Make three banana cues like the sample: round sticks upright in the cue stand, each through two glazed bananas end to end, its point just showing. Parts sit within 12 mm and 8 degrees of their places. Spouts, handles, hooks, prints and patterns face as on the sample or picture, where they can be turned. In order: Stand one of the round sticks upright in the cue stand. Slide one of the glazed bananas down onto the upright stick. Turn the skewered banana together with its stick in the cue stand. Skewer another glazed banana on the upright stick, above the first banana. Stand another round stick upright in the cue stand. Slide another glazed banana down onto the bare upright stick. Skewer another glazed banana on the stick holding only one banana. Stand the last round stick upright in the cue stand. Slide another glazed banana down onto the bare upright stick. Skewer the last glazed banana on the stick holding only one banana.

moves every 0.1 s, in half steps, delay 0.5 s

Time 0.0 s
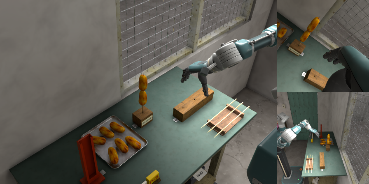C542 R558689473500600500433500574096t515488623i521606624m504606625r487607622l472604602e650637490

R500500497
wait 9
R501494496
R501482496e502484501
R500464497e502466501
R498450496e500454500
R498444496e500454500
R501444496e502454501
R500448497e502454501
R500454497e502456501
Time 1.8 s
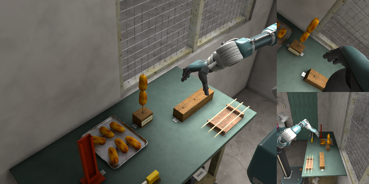C542 R558687473500600500433500574096t515488623i521606624m504606625r487607622l472604602e650636490

R500458497e502458501
R500466497e500460503
R500480497e499470504
hold
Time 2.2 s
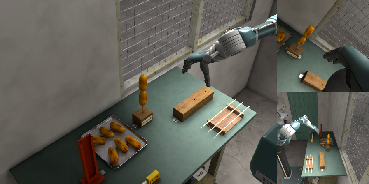C542 R558676473500600500433500574096t515488623i521606624m504606625r487607622l472604602e650626490

hold
hold
hold
hold
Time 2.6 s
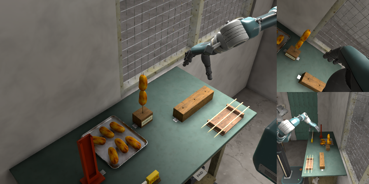C542 R558668473500600500433500574096t515488623i521606624m504606625r487607622l472604602e650617490

B500503501
B501511503
B502522506
B503533509
B503542513
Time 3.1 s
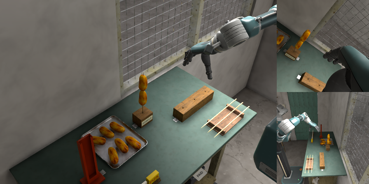C542 R558668473500600500433500574096t515488623i521606624m504606625r487607622l472604602e650615490

B503551515
B504558517
B504563518
B504567519
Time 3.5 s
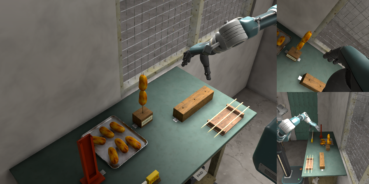C542 R555668471499600500432500574096t515488623i521606624m504606625r487607622l472604602e646615488

B504569520
B505571520
B505570521
B504568520
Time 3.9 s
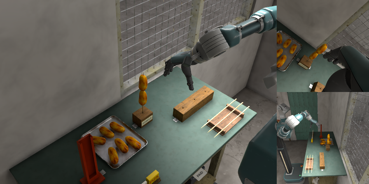C542 R535668455500600500429500571096t515488623i521606624m504606625r487607622l472604602e626615476

B504563519
B504558516
B504551514
B503543512
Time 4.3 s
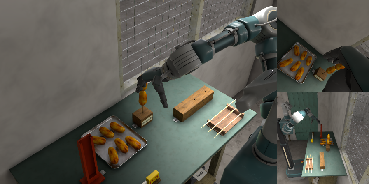C542 R509668431500600500426500567096t515488623i521606624m504606625r487607622l472604602e599615458

B502534510
B502524507
B501513504
hold
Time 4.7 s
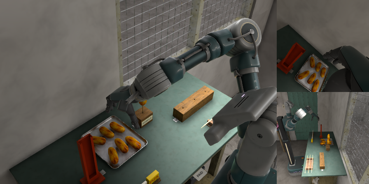C542 R486668408500600500422500563096t515488623i521606624m504606625r487607622l472604602e575615440

hold
hold
hold
hold
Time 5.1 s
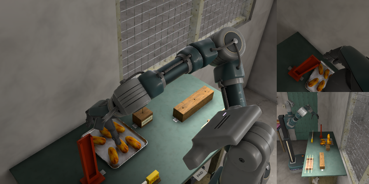C542 R474668394500600500420500560096t515488623i521606624m504606625r487607622l472604602e562615429

hold
hold
hold
hold
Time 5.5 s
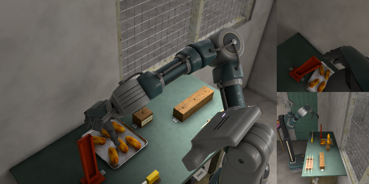C542 R474668394499600500420500560096t515488623i521606624m504606625r487607622l472604602e561615428

E493500
E471501
E439502
E408504
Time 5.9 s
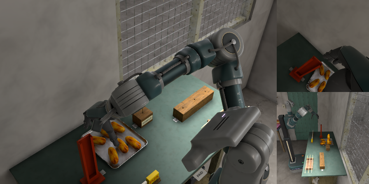C542 R473668394500600500420500560096t515488623i521606624m504606625r487607622l472604602e561615428

E391504
E396504
E421503
hold
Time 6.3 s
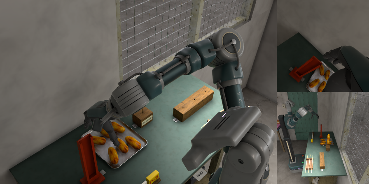C542 R473668394500600500420500560096t515488623i521606624m504606625r487607622l472604602e561615428

hold
hold
hold
hold
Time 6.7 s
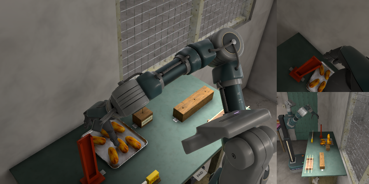C542 R473668394500600500420500560096t515488623i521606624m504606625r487607622l472604602e561615428

hold
hold
hold
Ri501500500r500492501l500499501
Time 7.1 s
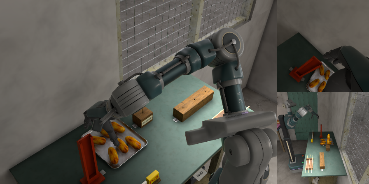C542 R473668394500600500420500560096t515488623i521606624m504606625r487607622l472604602e561615428

Ri502500500m501500500r500462496l502480507
Rm502500500r502437471l505448498
Ri502500500m502500500r502447450l507438471
Rr502474452l505459452
Rr501496473l502487464
Rl500500483
Rr500500497
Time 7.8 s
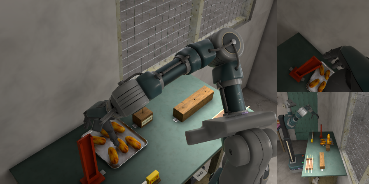C542 R473668394500600500420500560096t515488623i522605624m504606625r487580621l473592608e561615428

R499500498498498499500t500505501i500492501m500494500l501501497
R498500499494496498500t500511501i500486501m500489500r500500499
R497498503488494497500t500512501i500486500m500488500
R495498509482490497500t500513500i500489500m500488500l500500499
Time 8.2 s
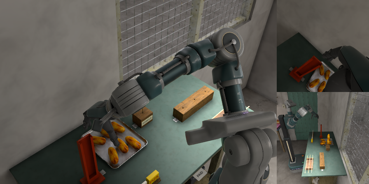C542 R473668394500600500420500560096t515488623i524605624m506606625r490540568l478538564e561615428

R493498517476484497500t500512500i500488500m500488500
R492498523469480498500t500513500i500487500m500488500
R491496531467480499500t500513500i500488500m500488500
R492496535466478503500t500511500i500488500m500488500
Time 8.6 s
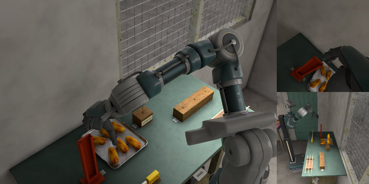C542 R473668394500600497419502559085t515496624i524594626m506598625r490540566l479539560e561616429

R495496542467478507500t500510500i500488500m500488500
R497496549466480509500t500509500i500489500m500488500
R501498556468482512500t500509500i500494500m500489500
R506502562467482516500t500509500i500497500m500495500
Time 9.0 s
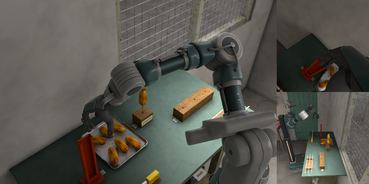C542 R472667398504598479413513548055t515511624i524579625m506583625r490540566l479539560e564624435

R513506566468484518500t500504500m500497500e542562522
R522510572467486520500
R532514573469488523500t500503499i499497499m500496499r500500499
R541518576466490524500t500502500i499500500m500499500r500501500
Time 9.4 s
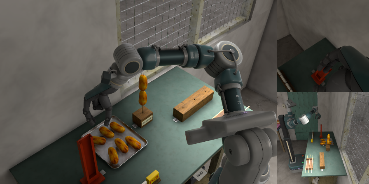C542 R471666407504590457406518530028t515523624i524565626m506568626r490540566l479539560e569636442

R551520576466492524500t500503499i500498499m500498499r500501500
R562524577468494524500t500500501i500501500m500501500r500500501e558554499
R573526574471494523500e557544495
R582526570473496524500
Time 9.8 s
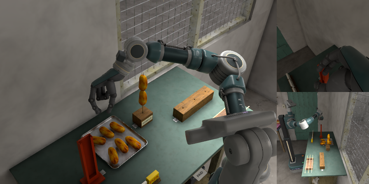C542 R474667421499578438402511516019t515529624i524563626m506563626r490540566l479539560e576649447

R590528566477498525500
R597530562482500526500t500500499
R593528555489502524500
R579526545495504517500
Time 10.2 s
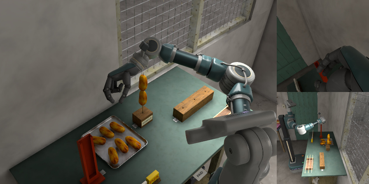C542 R484671437490561422401497510015t515531624i523562625m506562625r490540566l479539560e587662448

R567524537500506515500
R561526535503508511500
R559530535508508510500
R559530535510510509500
